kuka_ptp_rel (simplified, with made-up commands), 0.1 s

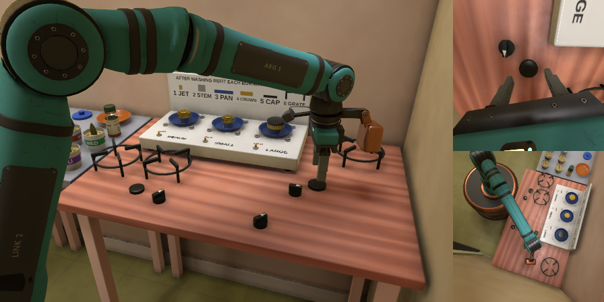R joints 20 17 93 0 70 35, 769 -260 55, 0 0 -100, 82 57 0, 64. Camera 45 -569 522, 67 56 -48, 63 -77 -2

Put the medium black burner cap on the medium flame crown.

; hold
